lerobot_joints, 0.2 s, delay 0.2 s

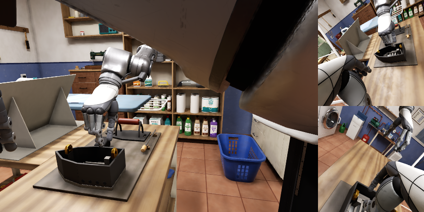R joints 89 53 -84 113 80 -41 23, 637 -18 126, 2 4 -100, 48 87 4, 12, tips 15 31 134, 18 70 135, 7 48 73, -11 44 67. L joints 75 50 -43 73 102 -83 -36, 749 216 208, 0 0 -100, -26 97 0, 104, tips 9 10 133, 25 -112 135, 6 -113 135, -11 -113 131. Torso joints 614. Camera 576 453 327, -18 -95 -24, -98 19 -2
{"right_j1.pos": 88.5, "right_j2.pos": 53.1, "right_j3.pos": -84.2, "right_j4.pos": 112.5, "right_j5.pos": 79.6, "right_j6.pos": -40.6, "right_j7.pos": 23.4, "right_grip.pos": 11, "right_thumb_x.pos": 15.4, "right_thumb_y.pos": 31.2, "right_thumb_z.pos": 133.7, "right_index_x.pos": 17.8, "right_index_y.pos": 70.2, "right_index_z.pos": 135.0, "right_middle_x.pos": 7.0, "right_middle_y.pos": 48.0, "right_middle_z.pos": 73.3, "right_ring_x.pos": -10.7, "right_ring_y.pos": 43.6, "right_ring_z.pos": 66.6, "left_j1.pos": 75.4, "left_j2.pos": 49.8, "left_j3.pos": -42.7, "left_j4.pos": 73.2, "left_j5.pos": 102.4, "left_j6.pos": -83.3, "left_j7.pos": -36.4, "left_grip.pos": 100, "left_thumb_x.pos": 8.8, "left_thumb_y.pos": 9.9, "left_thumb_z.pos": 133.1, "left_index_x.pos": 24.9, "left_index_y.pos": -112.4, "left_index_z.pos": 134.9, "left_middle_x.pos": 6.5, "left_middle_y.pos": -112.6, "left_middle_z.pos": 135.3, "left_ring_x.pos": -11.3, "left_ring_y.pos": -113.2, "left_ring_z.pos": 131.3, "t1.pos": 613.7}

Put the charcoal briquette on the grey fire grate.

{"right_j1.pos": 89.2, "right_j2.pos": 59.8, "right_j3.pos": -84.5, "right_j4.pos": 117.5, "right_j5.pos": 68.6, "right_j6.pos": -47.1, "right_j7.pos": 45.7, "right_grip.pos": 32, "right_thumb_x.pos": 12.5, "right_thumb_y.pos": 16.6, "right_thumb_z.pos": 134.0, "right_index_x.pos": 16.3, "right_index_y.pos": 83.9, "right_index_z.pos": 135.3, "right_middle_x.pos": 7.0, "right_middle_y.pos": 48.0, "right_middle_z.pos": 78.2, "right_ring_x.pos": -10.7, "right_ring_y.pos": 43.3, "right_ring_z.pos": 71.1, "left_j1.pos": 75.4, "left_j2.pos": 49.7, "left_j3.pos": -42.7, "left_j4.pos": 73.2, "left_j5.pos": 102.4, "left_j6.pos": -83.3, "left_j7.pos": -36.5, "left_grip.pos": 100, "left_thumb_x.pos": 8.8, "left_thumb_y.pos": 9.9, "left_thumb_z.pos": 133.1, "left_index_x.pos": 24.9, "left_index_y.pos": -112.4, "left_index_z.pos": 134.9, "left_middle_x.pos": 6.5, "left_middle_y.pos": -112.6, "left_middle_z.pos": 135.3, "left_ring_x.pos": -11.3, "left_ring_y.pos": -113.2, "left_ring_z.pos": 131.3, "t1.pos": 614.4}
